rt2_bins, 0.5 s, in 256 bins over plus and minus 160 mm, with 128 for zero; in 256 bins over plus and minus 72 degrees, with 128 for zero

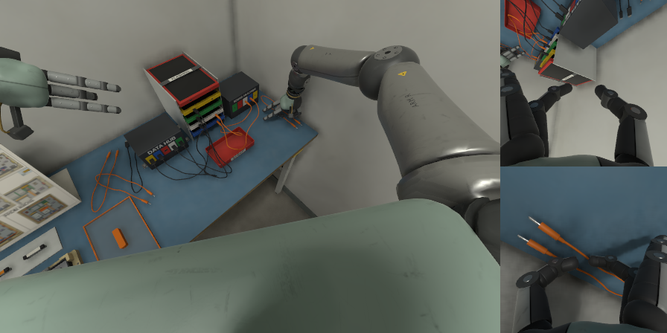R 701 -295 13, 12 2 -99, 23 97 5, 13, tips 0 -16 129, 23 99 133, 0 14 131, -23 103 129. L 535 314 371, 62 -24 -75, 36 93 -1, 34, tips 0 27 145, 23 -99 132, 0 -25 146, -23 -102 129. Base. Camera 119 -11 658, 47 -9 -88, -19 -98 0

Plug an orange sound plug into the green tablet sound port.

0 128 128 120 128 128 128 229 128 128 128 128 128 128 128 128 128 128 128 128 128 128 128 128 128 128 186 128 128 128 128 128 128 128 128 128 128 128 128 128 128 128
